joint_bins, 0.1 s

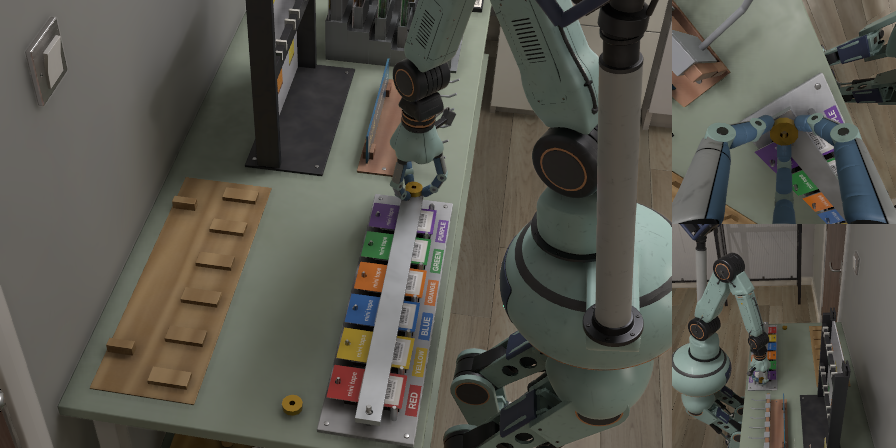R joints 27 14 143 16 16 -160, 241 -136 856, 0 0 -100, -47 88 0, 27, tips 0 -21 147, 19 11 146, -19 11 146. Torso joints 255. Base. Camera 104 1310 2121, 14 -72 -68, -98 -19 0

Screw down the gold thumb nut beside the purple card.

128 128 128 128 127 170 22 128 128 128 128 128 128 128 128 128 128 128 128 128
